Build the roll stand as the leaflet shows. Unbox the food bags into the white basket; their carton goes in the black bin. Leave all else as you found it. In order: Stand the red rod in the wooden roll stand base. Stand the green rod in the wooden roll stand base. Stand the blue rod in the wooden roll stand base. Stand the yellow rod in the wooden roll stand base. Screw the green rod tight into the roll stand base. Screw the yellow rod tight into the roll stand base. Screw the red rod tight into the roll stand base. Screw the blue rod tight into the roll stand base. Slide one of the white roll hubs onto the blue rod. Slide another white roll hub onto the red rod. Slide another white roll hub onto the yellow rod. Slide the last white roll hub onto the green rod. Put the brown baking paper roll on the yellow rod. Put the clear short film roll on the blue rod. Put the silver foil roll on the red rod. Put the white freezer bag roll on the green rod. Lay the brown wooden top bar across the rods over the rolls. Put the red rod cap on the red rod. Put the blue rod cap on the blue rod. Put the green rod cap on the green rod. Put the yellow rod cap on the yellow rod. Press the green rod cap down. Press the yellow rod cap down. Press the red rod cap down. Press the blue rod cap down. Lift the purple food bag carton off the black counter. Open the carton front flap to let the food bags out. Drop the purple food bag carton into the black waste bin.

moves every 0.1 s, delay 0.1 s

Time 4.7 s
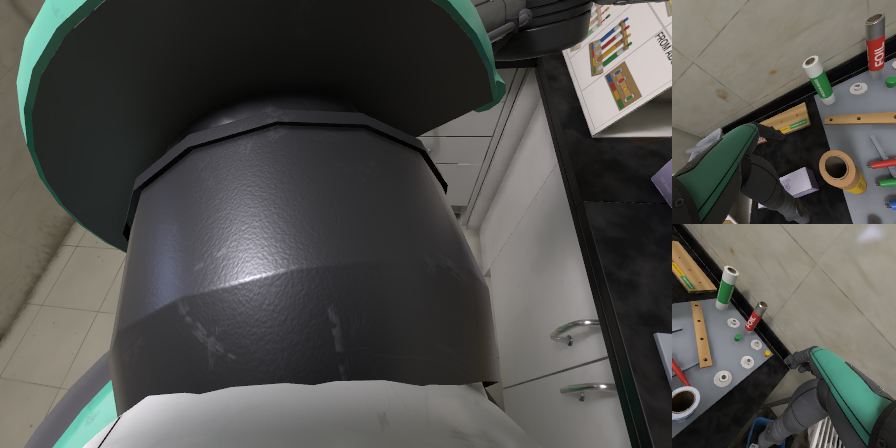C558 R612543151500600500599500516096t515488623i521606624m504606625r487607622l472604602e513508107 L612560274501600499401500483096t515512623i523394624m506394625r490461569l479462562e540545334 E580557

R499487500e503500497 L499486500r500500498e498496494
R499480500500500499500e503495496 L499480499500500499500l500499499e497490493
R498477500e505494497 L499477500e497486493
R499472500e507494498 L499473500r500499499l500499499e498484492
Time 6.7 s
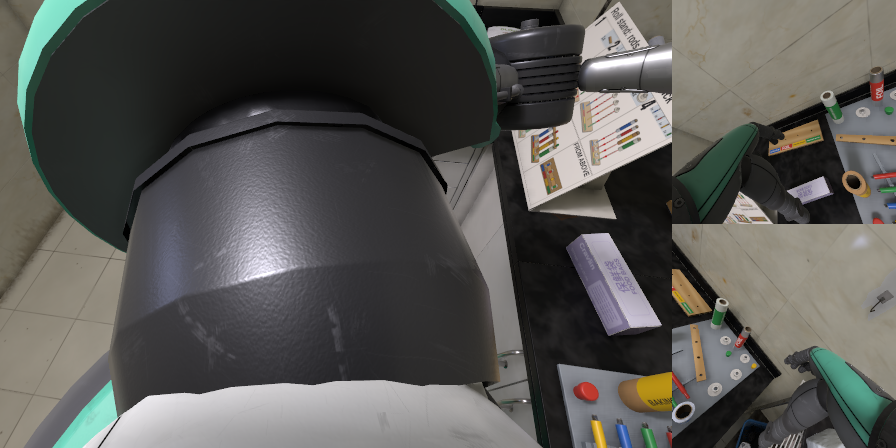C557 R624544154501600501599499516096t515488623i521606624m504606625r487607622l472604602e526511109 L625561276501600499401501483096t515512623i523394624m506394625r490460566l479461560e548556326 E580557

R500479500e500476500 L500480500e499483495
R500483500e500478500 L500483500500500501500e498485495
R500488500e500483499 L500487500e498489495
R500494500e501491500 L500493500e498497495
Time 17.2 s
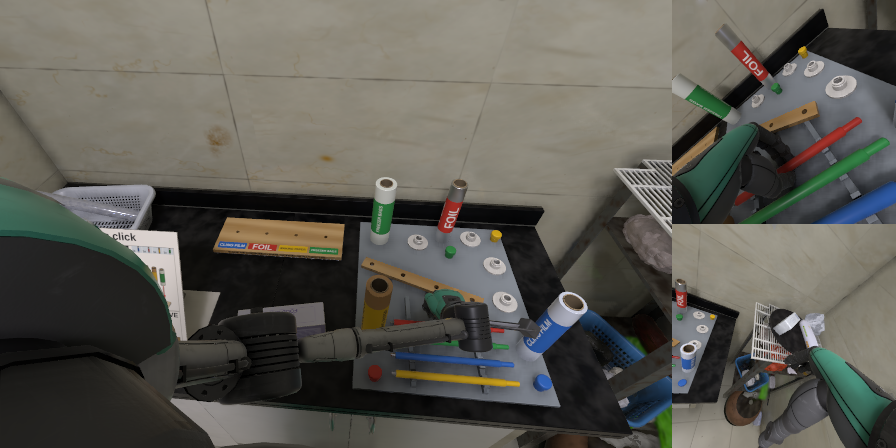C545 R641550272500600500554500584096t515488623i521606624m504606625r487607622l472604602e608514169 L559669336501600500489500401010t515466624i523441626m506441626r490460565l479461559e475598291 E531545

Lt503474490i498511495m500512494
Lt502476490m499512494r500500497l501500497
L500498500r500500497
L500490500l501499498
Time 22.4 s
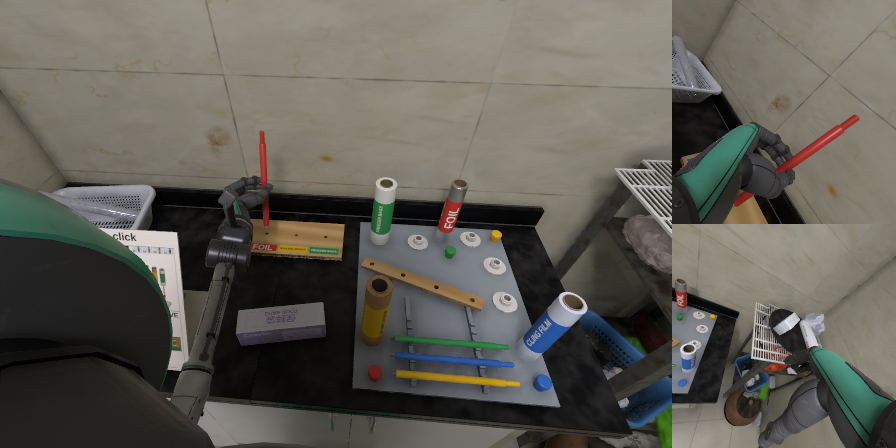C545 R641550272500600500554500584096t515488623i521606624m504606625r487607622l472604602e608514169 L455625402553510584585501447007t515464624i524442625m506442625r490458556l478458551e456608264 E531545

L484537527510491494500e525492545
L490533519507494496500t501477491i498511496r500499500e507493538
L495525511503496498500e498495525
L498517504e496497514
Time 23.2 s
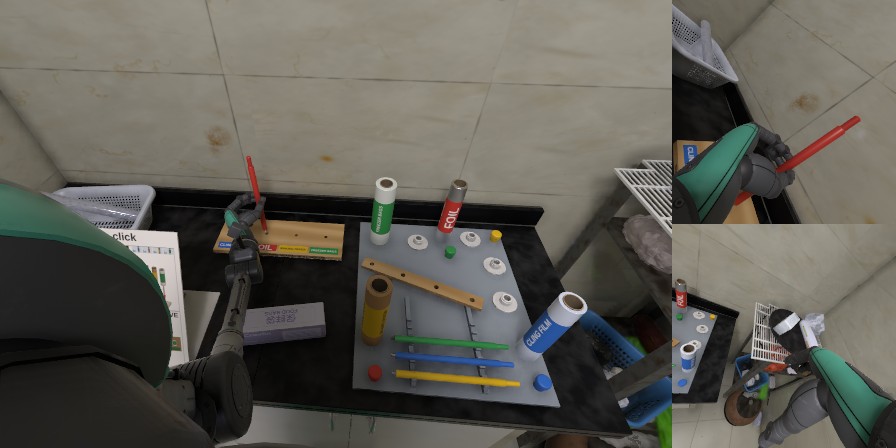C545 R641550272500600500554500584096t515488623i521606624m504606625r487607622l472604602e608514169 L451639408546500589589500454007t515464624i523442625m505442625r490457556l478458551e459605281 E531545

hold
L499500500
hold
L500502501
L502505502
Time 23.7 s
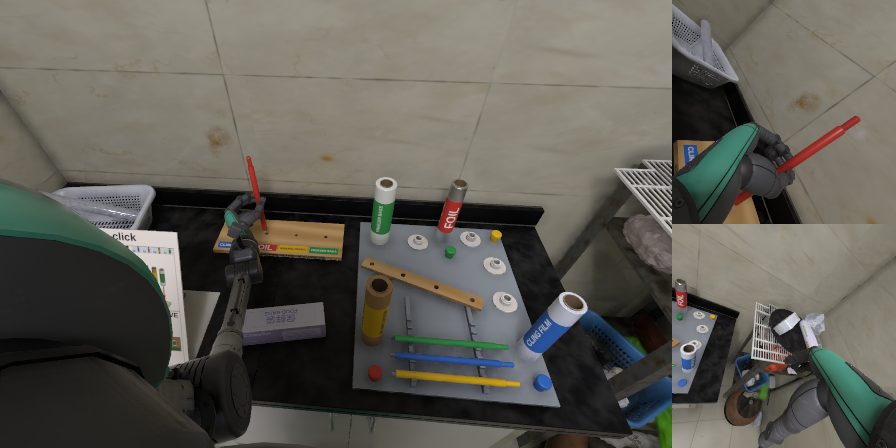C545 R641550272500600500554500584096t515488623i521606624m504606625r487607622l472604602e608514169 L451640408546500589589500454007t515464624i523442625m505442625r490457556l478458551e459605281 E531545

L501505502
L500504500
L500502500
L500502500
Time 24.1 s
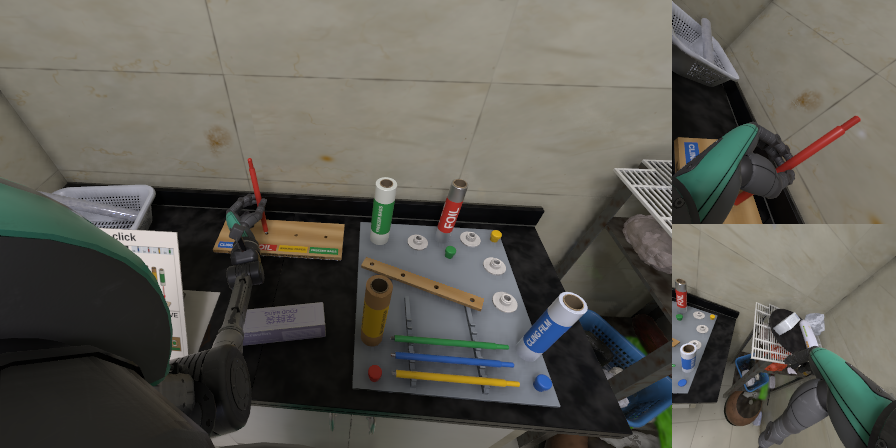C545 R641550272500600500554500584096t515488623i521606624m504606625r487607622l472604602e608514169 L451642409546500589589500454007t515464624i523442625m505442625r490457556l478458551e459604283 E531545

L500502500
L500503500
L500503500
L500503500
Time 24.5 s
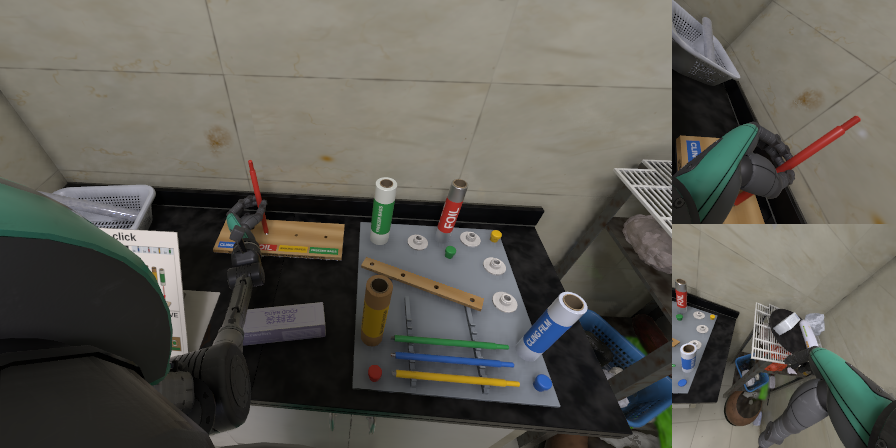C545 R641550272500600500554500584096t515488623i521606624m504606625r487607622l472604602e608514169 L451643409546500589589500454007t515464624i523442625m505442625r490457556l478458551e459604284 E531545

L499502500
hold
hold
hold
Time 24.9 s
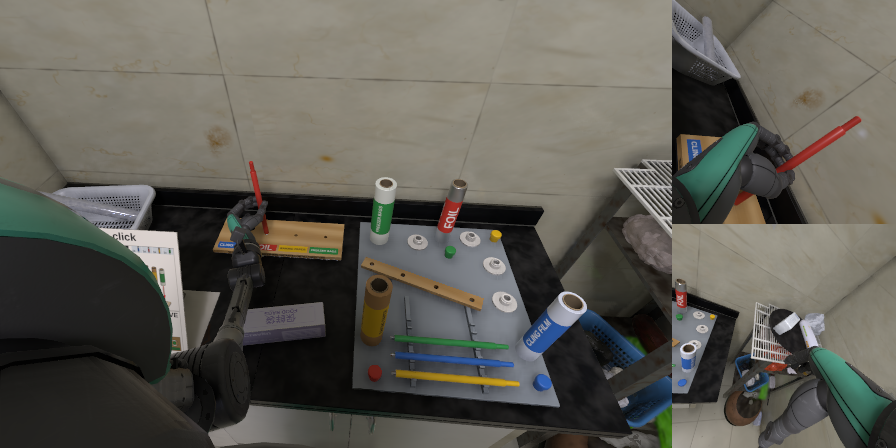C545 R641550272500600500554500584096t515488623i521606624m504606625r487607622l472604602e608514169 L451643409546500589589501454008t515465624i523442625m506442625r490457556l478458551e458604284 E531545

L499502499t501487496i499506498m500506498
L498502498t500499500i500501500m500501500
Lt500501500i500499500m500499500
Lt500501500i500498500m500498500
Lt499501499m500498499
Lt499501500i500497500m500497500
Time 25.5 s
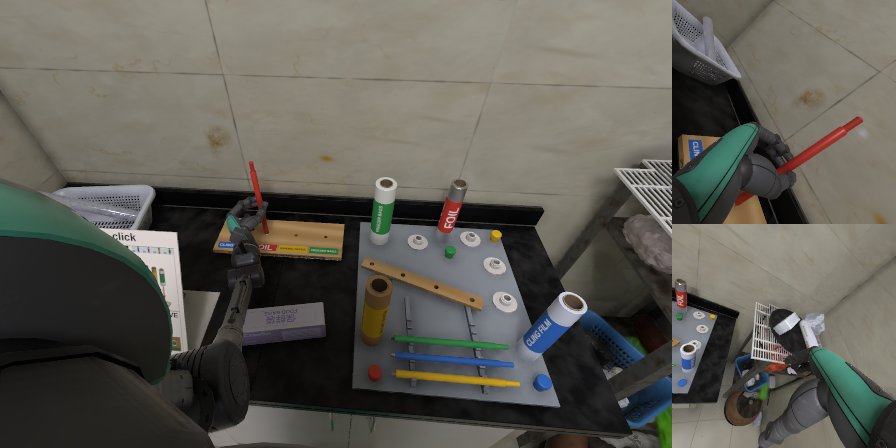C545 R641550272500600500554500584096t515488623i521606624m504606625r487607622l472604602e608514169 L451644408546500589589500454013t515468625i524440625m506440625r490457556l478458551e458604284 E531545

Lt499507499i500492500m500492500r500501502l500501501
Lt500509499i500492500m500492500r500500504l501502505
Lt500506500r500501504l501501504
Lr500502506l500500504
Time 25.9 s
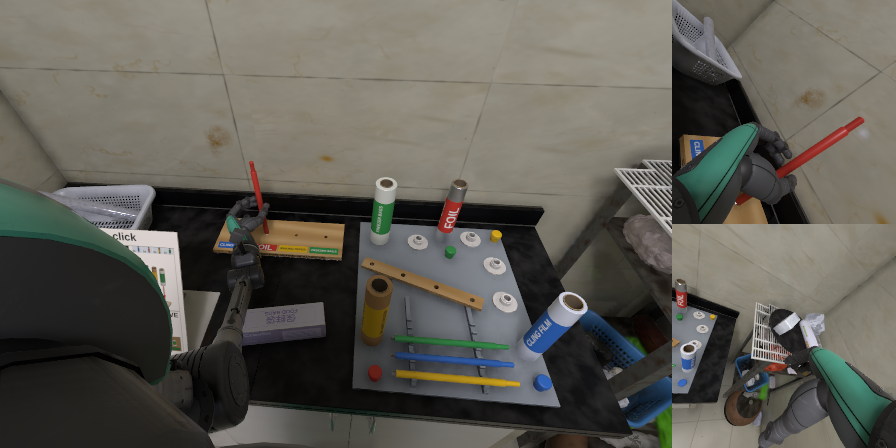C545 R641550272500600500554500584096t515488623i521606624m504606625r487607622l472604602e608514169 L451644408546500589589500454029t515476624i524432625m506432625r490458560l478460554e458604284 E531545

L498498495t500498500m501500500r500502506l500501505
L490494479t501491498i500503499m500504499r500501504l501501504
L484485468t500497500i500502500m500502500r500500502l501501503e492511456
L487466474t501494499i500502500m500502499l501500500e491509455
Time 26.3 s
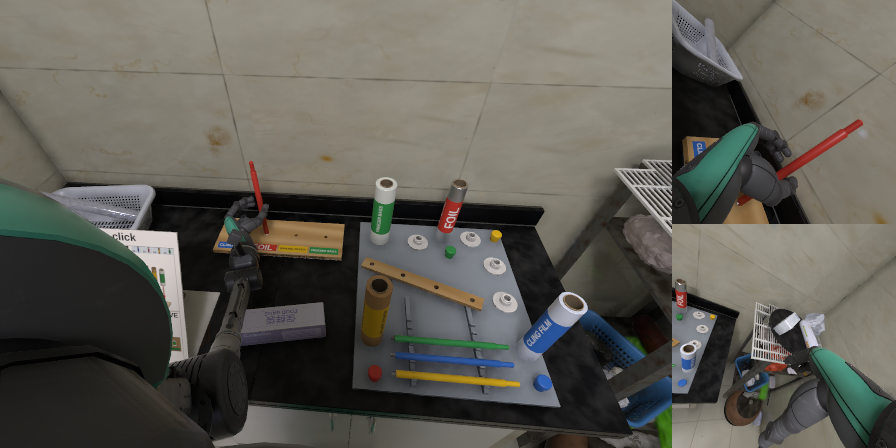C545 R641551272499600500554500584096t515488623i521606624m504606625r487607622l472604602e608514169 L448642403546501589589500454023t515471623i524433625m506434625r490460565l479461559e457607273 E531545

L495449487t500503501i500498501m500499501l500500501e496504466
L500441496t500499500i500501500m500501500
L504442499500501500500t500503501i500500501m500499501
L510444498499504500500i500501500
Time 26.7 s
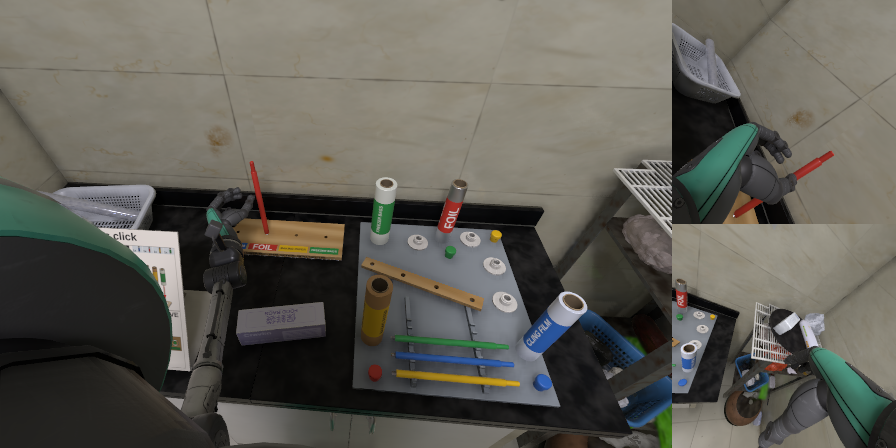C545 R641550272500600500554500584096t515488623i521606624m504606625r487607622l472604602e608514170 L445622398546501589589500454023t515471624i524433625m506434625r490460566l478461560e458608263 E531545

L518451496497508501500
L529469492494512503500e477501488
L537487490492515505500e460500489
L540502488490516506500e454498492
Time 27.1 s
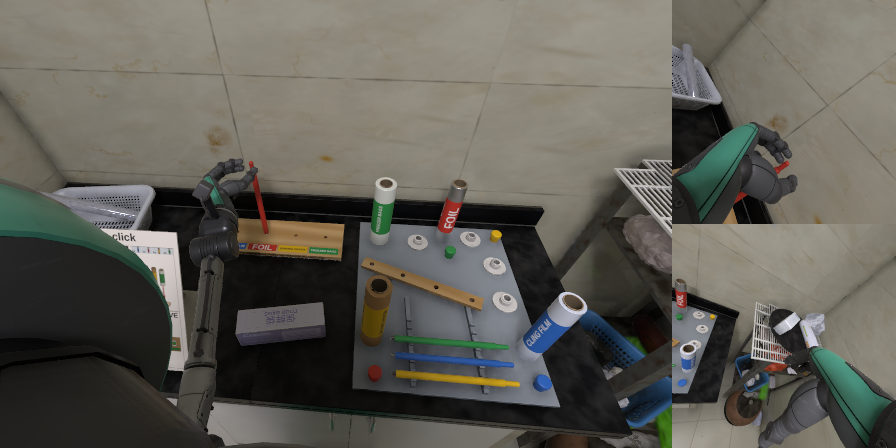C545 R641551272499600500554500584096t515488623i521606624m504606625r487607622l472604602e608514169 L457606395559510580581499441024t515473625i524434625m506433626r490460566l478461560e450608258 E531545

L541507488490517506500e457496497
L542510488490517507500e462495502
L542509487491516508500e466494506
L541510486491516509500e466492511
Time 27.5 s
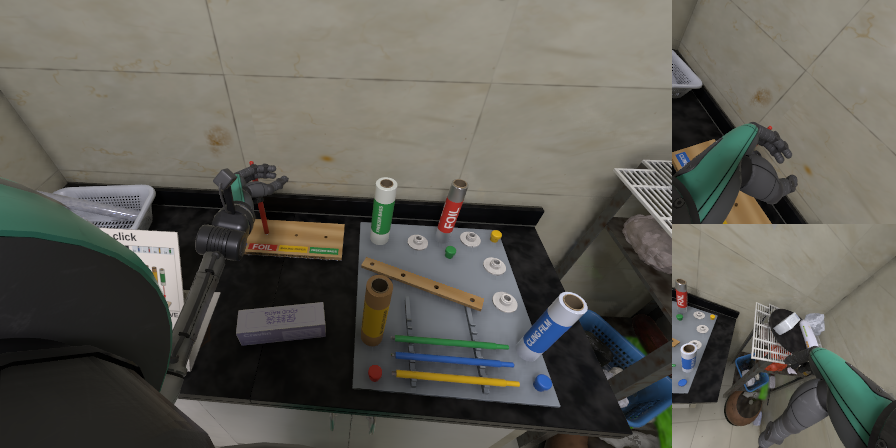C545 R641550272500600500554500584096t515488623i521606624m504606625r487607622l472604602e608514169 L475610389573526563566497425024t515473625i524434625m506433626r490460566l478461560e436606258 E531545

L540509485492516510500e469491514
L539509484492515511500e475491516
L539508483492514512500
L539508483492514512500
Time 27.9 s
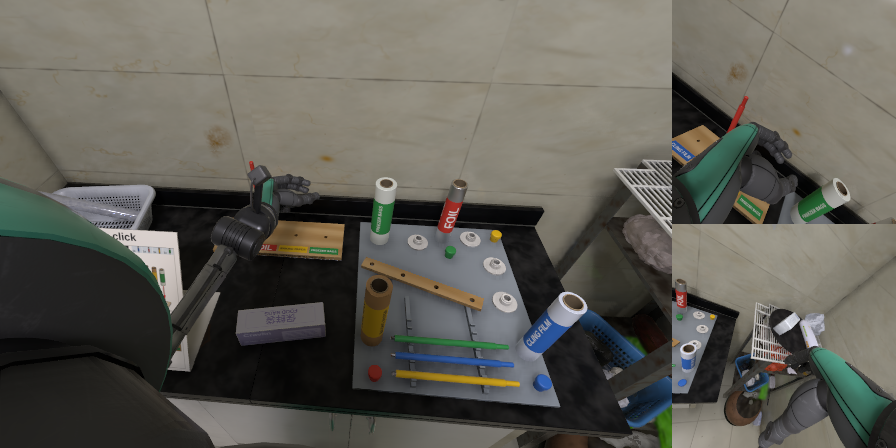C545 R641550272500600500554500584096t515488623i521606624m504606625r487607622l472604602e608514169 L489614382579542546552497414024t515473625i524434625m506433626r490460566l478461560e427603264 E531545

L539509482493514513500
L539508481494513513500
L539508480494513514500e501498522
L538508479494512515500e505498523
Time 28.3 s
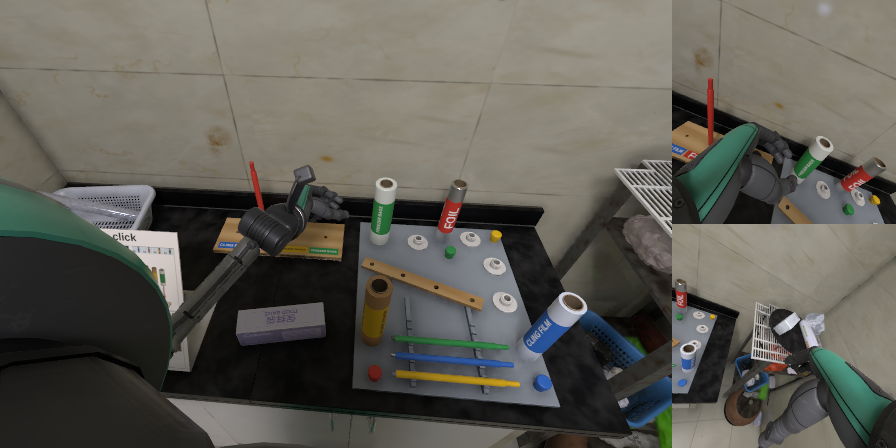C545 R641551272500600500554500584096t515488623i521606624m504606625r487607622l472604602e608515169 L505618374576559527536496407024t515473625i524434625m506433626r490460566l478461560e426602272 E531545

L537508478495512515500e510500522
L537508477496511515500e515501519
L537509476496511516500
L537508475496510516500
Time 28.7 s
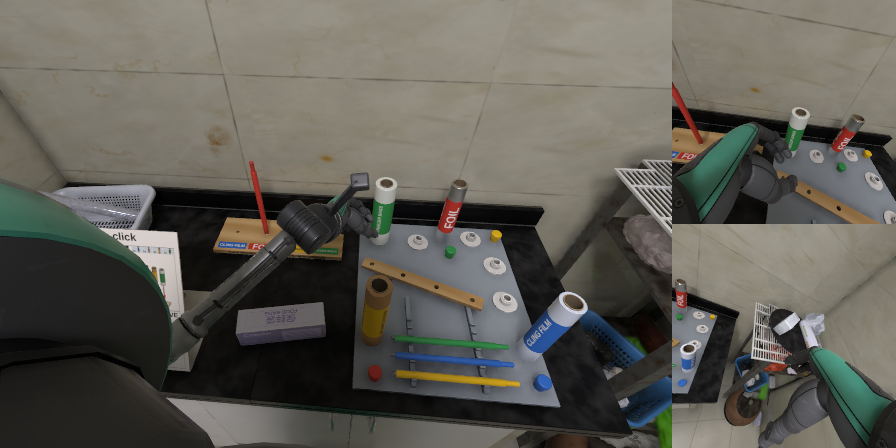C545 R641550272500600500554500584096t515488623i521606624m504606625r487607622l472604602e608514169 L522623362562578509519496402024t515473625i524434625m506433626r490460566l478461560e432603280 E531545

L537509474497510516500
L537511473498509517500
L536514472499509517500
L536517470500509517500
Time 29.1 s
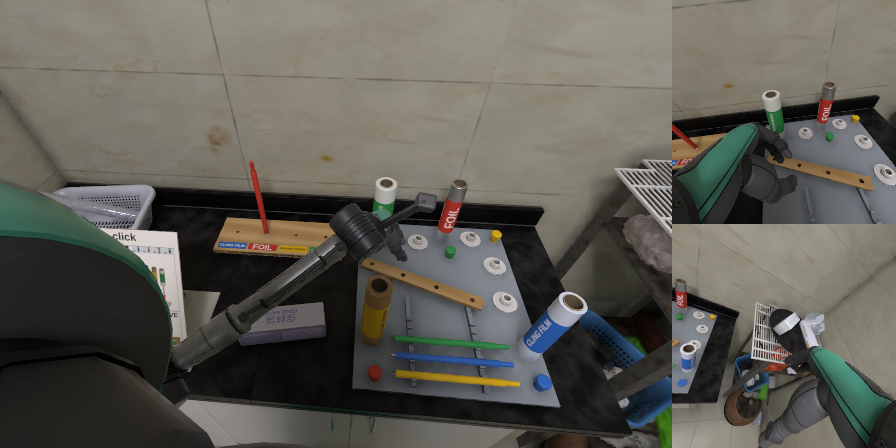C545 R641550272500600500554500584096t515488623i521606624m504606625r487607622l472604602e608514169 L536628350542591500507497400024t515473625i524434625m506433626r490460566l478461560e444604285 E531545

L535521469500508517500e533499506
L535527468501508517500e531495513
L535532468501507517500e530490521
L533536468502507517500e533489520
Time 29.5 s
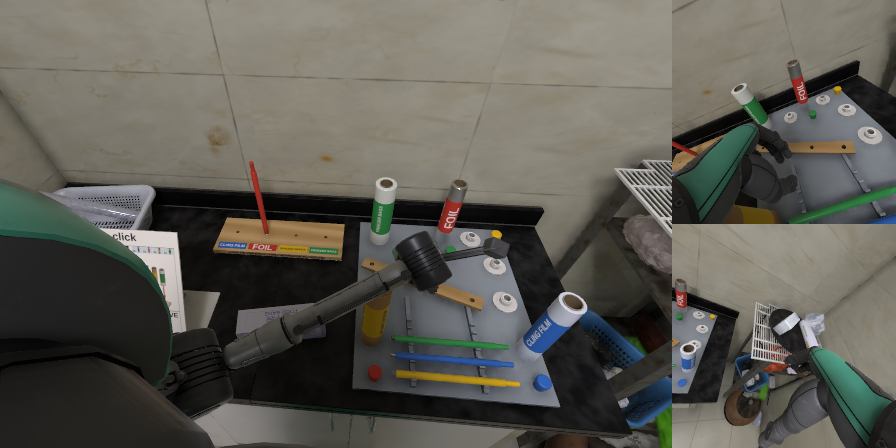C545 R641551272500600500554500584096t515488623i521606624m504606625r487607622l472604602e608514169 L550639337519598498496499400024t515473625i524434625m506433626r490460566l478461560e457602290 E531545

L529535470502506516500e536492507
L520534478502504512500e530496496
L512530486501502506500e520499493
L505524494500501502500
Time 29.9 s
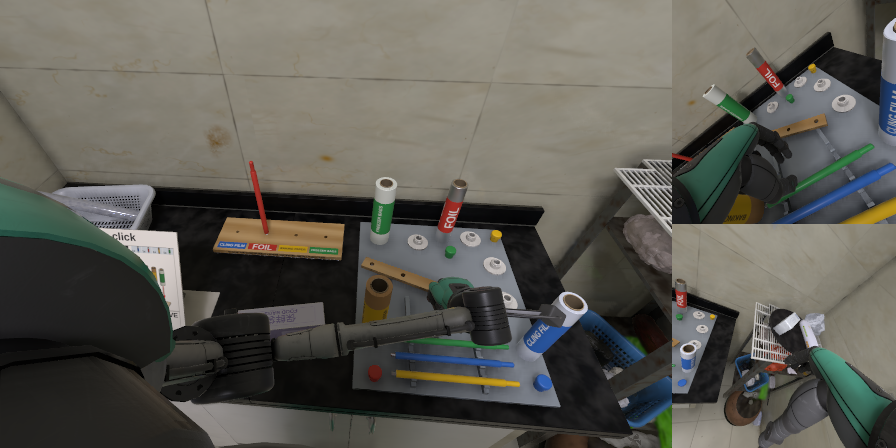C545 R641551272500600500554500584096t515488623i521606624m504606625r487607622l472604602e608514169 L558653327501600500490500400024t515473625i524434625m506433626r490460566l478461560e469599290 E531545

L501517498
L499510501
L499507500
L500503500
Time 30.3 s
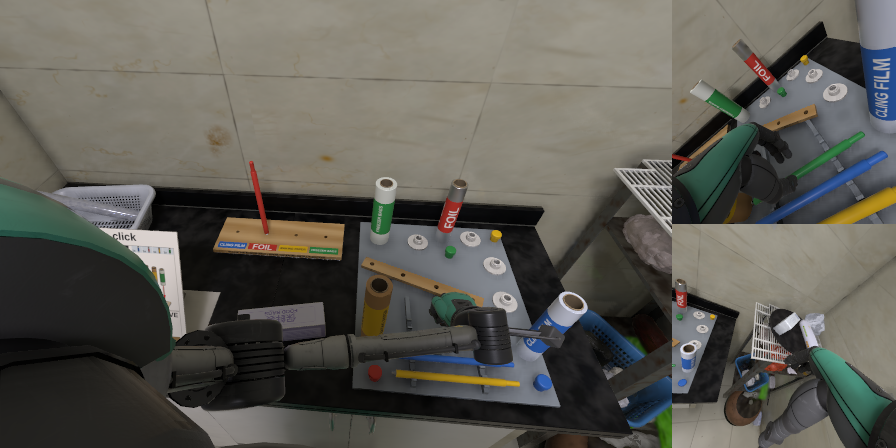C545 R641550272500600500554500584096t515488623i521606624m504606625r487607622l472604602e608514169 L559659327501600500490500401024t515473625i524434625m506433626r490460566l478461560e471600289 E531545

hold
hold
hold
L500511500
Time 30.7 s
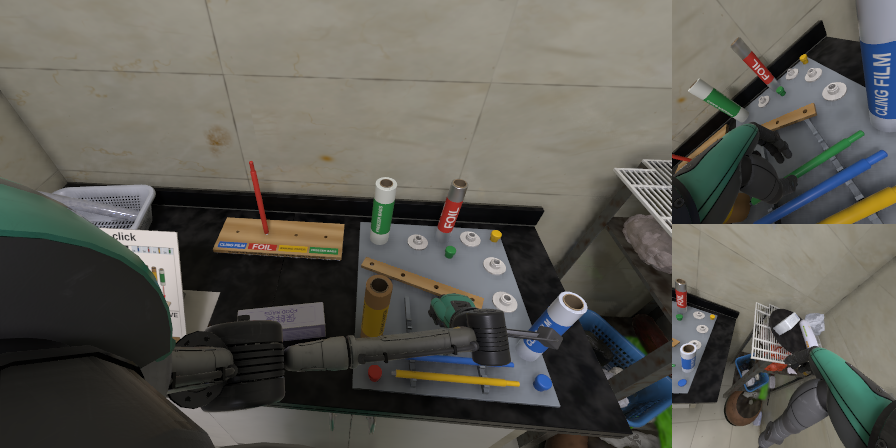C545 R641550272500600500554500584096t515488623i521606624m504606625r487607622l472604602e608514169 L559659327501600500490500401024t515473625i524434625m506433626r490460566l478461560e471600289 E531545

L500522499
L500523499
L500516500
L500508500
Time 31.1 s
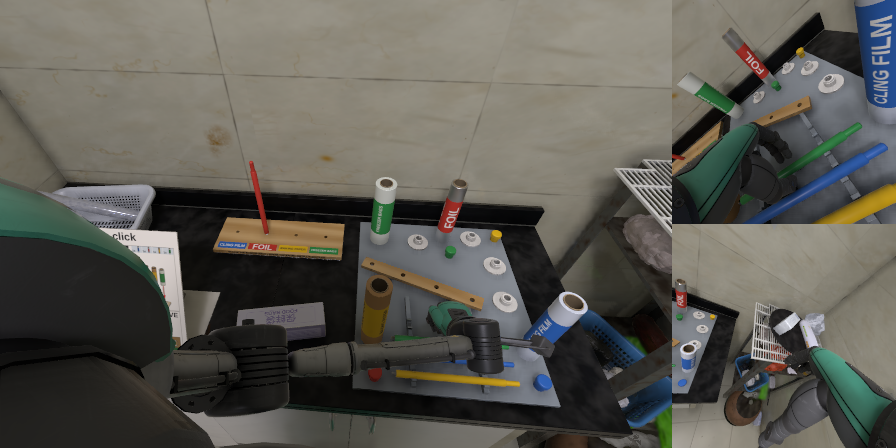C545 R641550272500600500554500584096t515488623i521606624m504606625r487607622l472604602e608514169 L559667327501600500490500401024t515473625i524434625m506433626r490460566l478461560e472600288 E531545

hold
hold
L499500500
Lt500497500i500502500m500503500
L500502500t500495500i500505500m500505500
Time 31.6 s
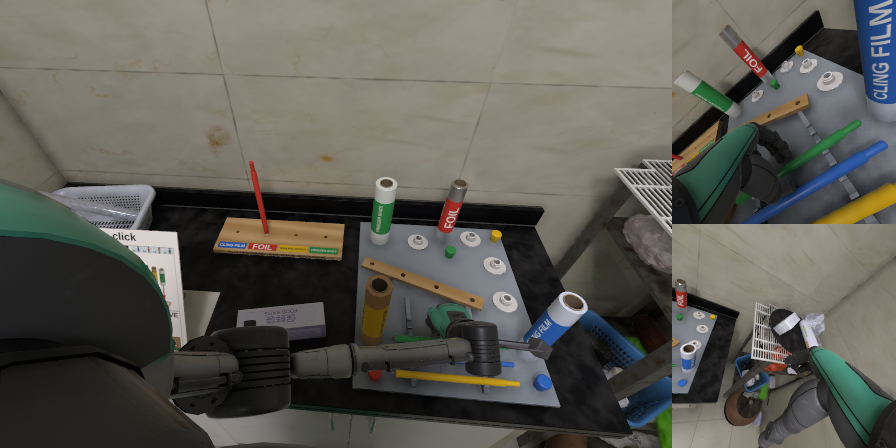C545 R641550272500600500554500584096t515488623i521606624m504606625r487607622l472604602e608514169 L559668327501600500490500401023t515472625i524434625m506434626r490460566l478461560e473600288 E531545

L500503500t500495500m500506500
Lt500495500i500505500m500506500
Lt500495500i500505500m500506500
Lt499495500i500505500m500506500
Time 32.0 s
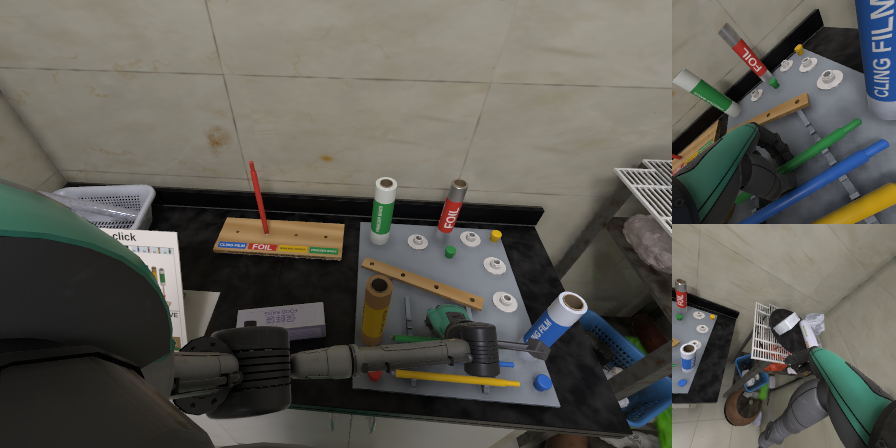C545 R641550272500600500554500584096t515488623i521606624m504606625r487607622l472604602e608514169 L559668327501600500490500401012t515467625i524440626m506441626r490460566l478461560e473600287 E531545

Lt500498499i500501500m500502499
Lt501489496i499504498m500505497r500500499l501500499
Lt502480492i498508496m499509494r500500497l501500497
Lt502475490i498511496m499512494
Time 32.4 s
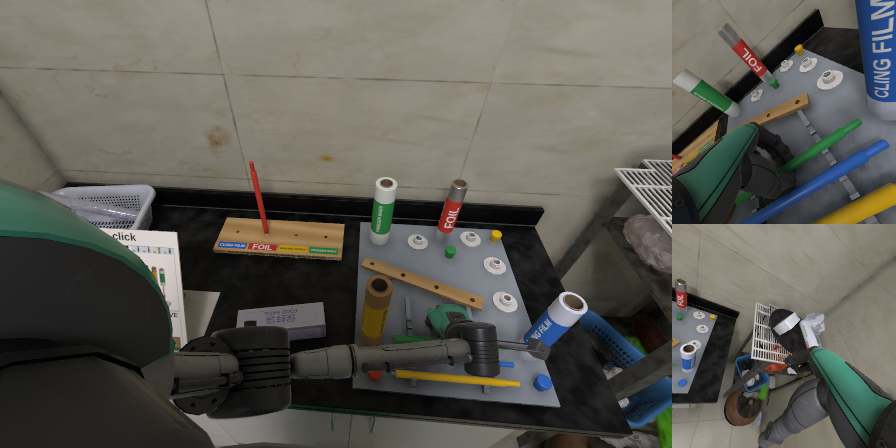C545 R641550272500600500554500584096t515488623i521606624m504606625r487607622l472604602e608514169 L559669327501600500490500401009t515465624i523441625m506441626r490460565l479461559e473600287 E531545

Li498511496r500500497l501500497
Lr500500497l501500497
L500499500t503477491m500512494
L500491499r500500497l500500498
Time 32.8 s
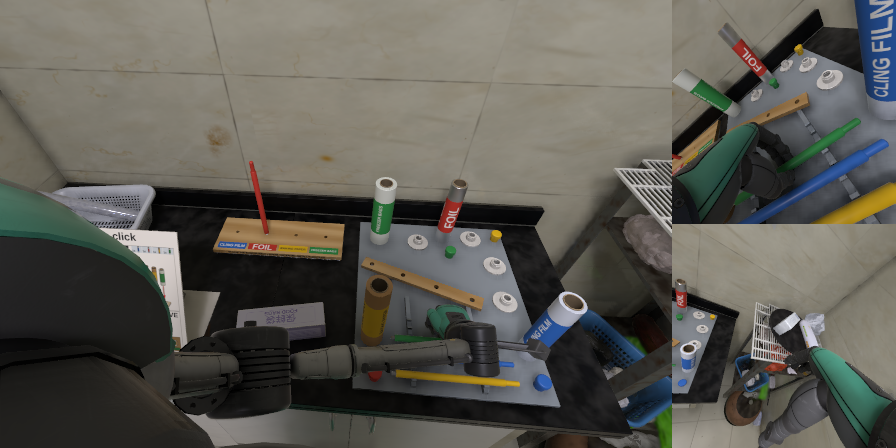C545 R641550272500600500554500584096t515488623i521606624m504606625r487607622l472604602e608514169 L559668327501600500490500401009t515465624i523441625m506441625r490460561l479461555e473600287 E531545

L499481500
L499467500r500499497l500500498
L499455500e492498509
L500447500e495496511
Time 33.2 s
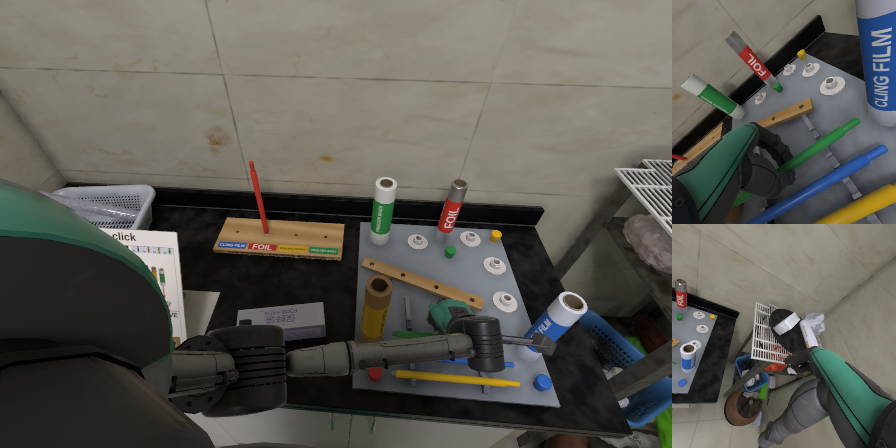C545 R641550272499600500554500584096t515488623i521606624m504606625r487607622l472604602e608514169 L558659326501600500490500401009t516465624i523441625m507442625r490460558l479461553e470600289 E531545

L500444500t502477491r500499499l500499499
L500443500
L499443501
L497443503500500499500r499499499l500499499
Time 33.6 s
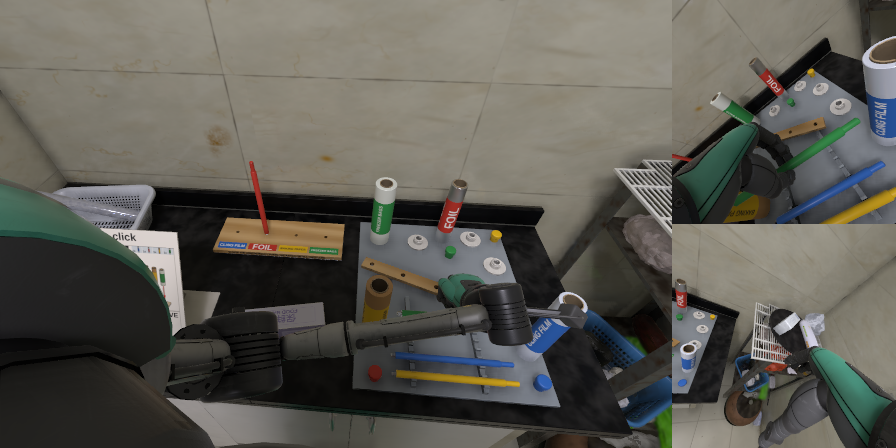C545 R641550272500600500554500584096t515488623i521606624m504606625r487607622l472604602e608514169 L558633327501600500490500401009t516465624i523441625m507442625r490459557l478460552e470598293 E531545

L494444506500499497500e501492513
L486451515500496492500
L478459523499493487500
L473471528499492484500
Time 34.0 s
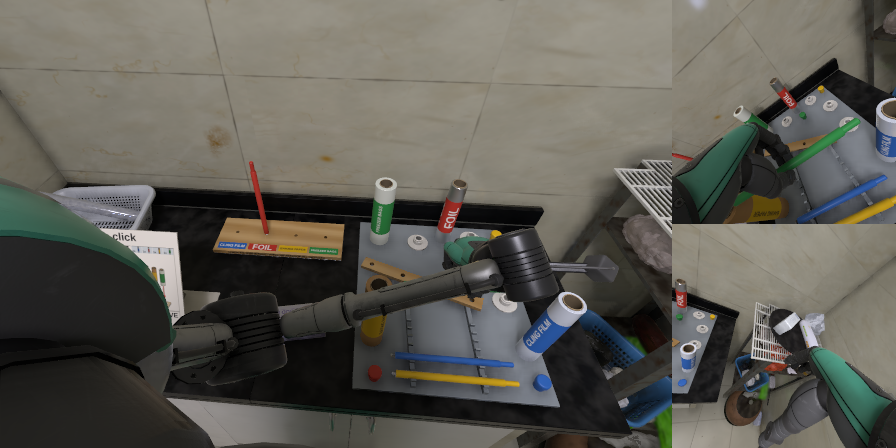C545 R641551272499600500554500584096t515488623i521606624m504606625r487607622l472604602e608515169 L555615331510600500493501400009t516465624i523441625m507442625r490458556l478459551e466597297 E531545

L471479529500492483500
L471487529501492483500
L472493529501491483500
L472501529502491483500e462505491
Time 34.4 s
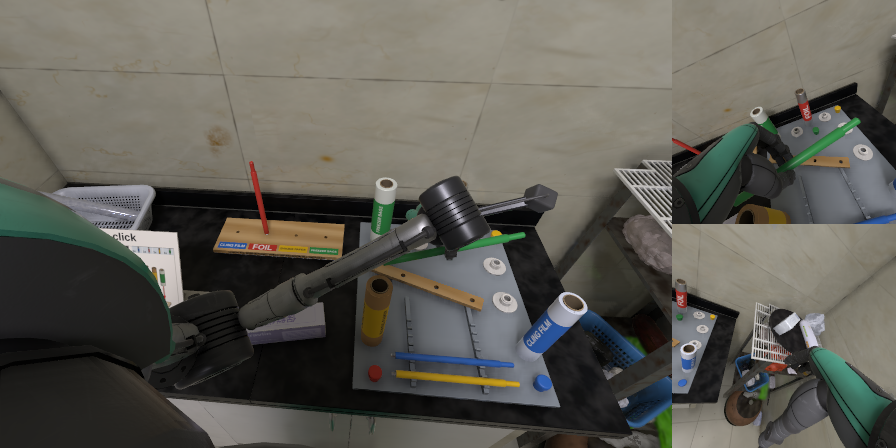C545 R641551272499600500554500584096t515488623i521606624m504606625r487607622l472604602e608515169 L544607343533594502505501400009t516465624i523441625m507442625r490458556l478459551e453599296 E531545

L472507529502492482500
L472512529503492482500
L472513529503491483500
L471514528504491483500
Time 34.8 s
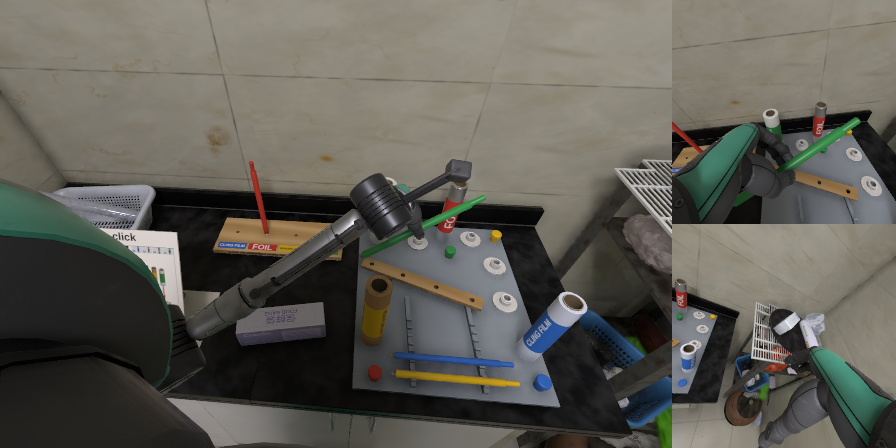C545 R641550272499600500554500584096t515488623i521606624m504606625r487607622l472604602e608514169 L532610357557581511519500402009t516465624i523441625m507442625r490458556l478459551e438601290 E531545

L472514528505491483500
L473515528505491483500
L473515528505491483500e485501481
L473515528506491484500
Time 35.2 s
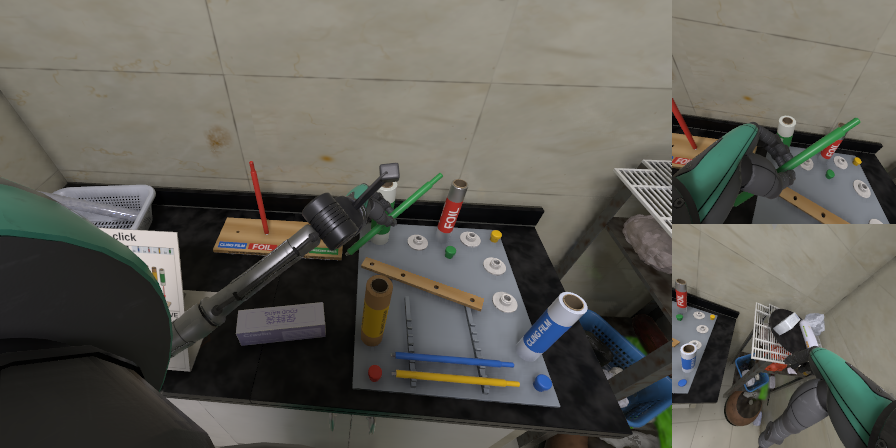C545 R641550272499600500554500584096t515488623i521606624m504606625r487607622l472604602e608514169 L522616370573564523531500405009t516465624i523441625m507442625r490458556l478459551e429602281 E531545

L473514529507491484500
L474515528507491484500
L474515528508491484500
L474515528508491484500
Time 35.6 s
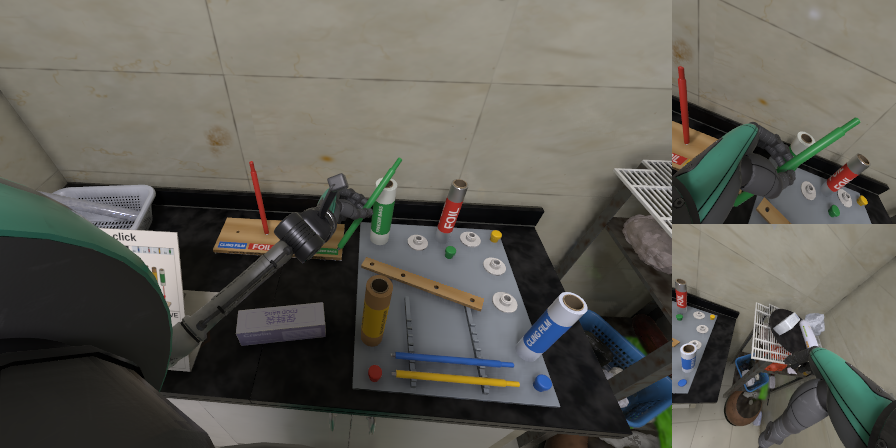C545 R641551272500600500554500584096t515488623i521606624m504606625r487607622l472604602e608514169 L512620380581547536541500409009t516465624i523441625m507442625r490458556l478459551e431604274 E531545

L474514528509491484500
L474514528509491485500
L475516528509491485500
L476516529510492486500
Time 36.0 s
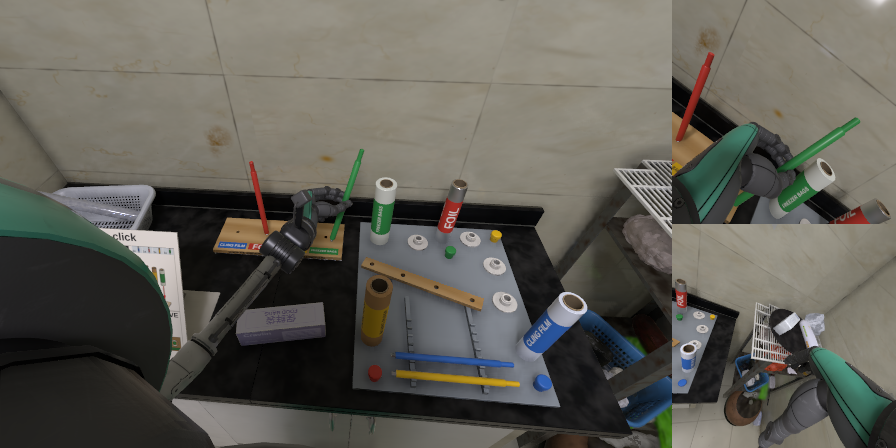C545 R641551272500600500554500584096t515488623i521606624m504606625r487607622l472604602e608514169 L500627394583520551552500415009t516465624i523441625m507442625r490458556l478459551e442607272 E531545

L477517528510492486500
L482518522508493489500
L488520514505495493500
L494518507502497496500
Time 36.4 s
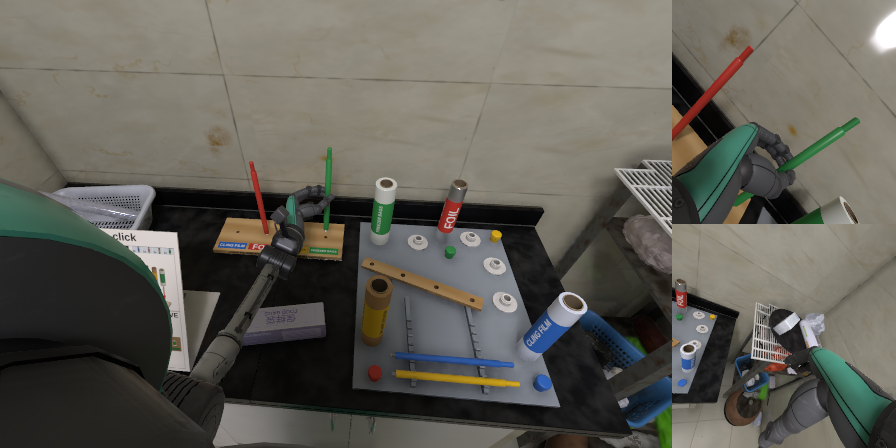C545 R641551272500600500554500584096t515488623i521606624m504606625r487607622l472604602e608514169 L493633403581502559559500419009t516465624i523441625m507442625r490458556l478459551e454606279 E531545

L498515503
L500510501500499500500
L500507500
hold
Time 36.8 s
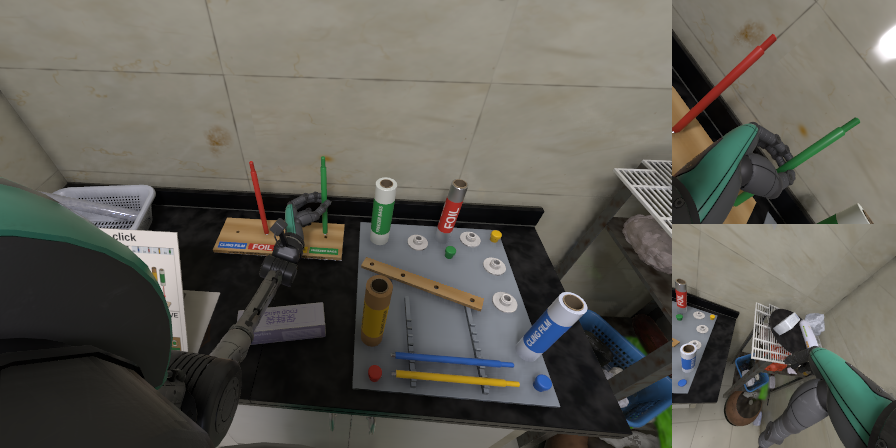C545 R641551272500600500554500584096t515488623i521606624m504606625r487607622l472604602e608514169 L492639404579499561561500421009t516465624i523441625m507442625r490458556l478459551e456605282 E531545

hold
L500500500
hold
hold
L500502500502500500500
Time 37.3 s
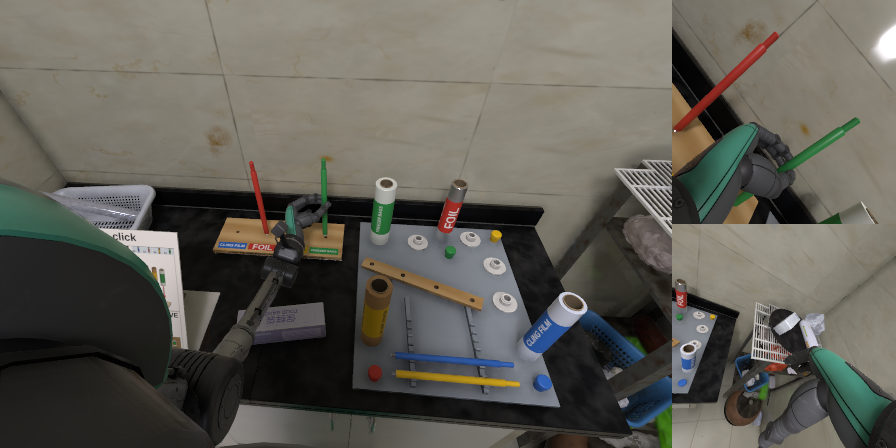C545 R641551272500600500554500584096t515488623i521606624m504606625r487607622l472604602e608514169 L492639404579500561561500421009t516465624i523441625m507442625r490458556l478459551e456605283 E531545

L500505501503500499500
L500505501
L500503501
hold
